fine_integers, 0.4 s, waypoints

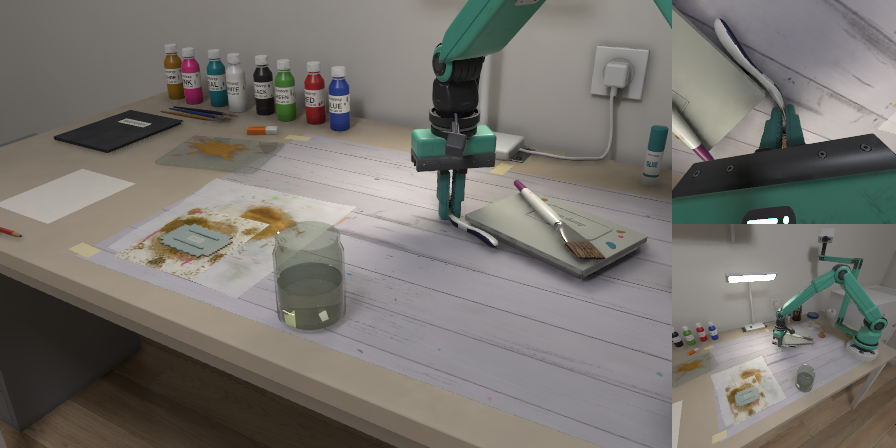R 437 -277 14, 0 0 -100, 78 63 0, 7. Camera 80 557 448, 50 -74 -45, -84 -54 -3
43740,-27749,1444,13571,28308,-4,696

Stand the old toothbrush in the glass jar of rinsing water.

45272,-25167,1435,13568,28303,-6,0
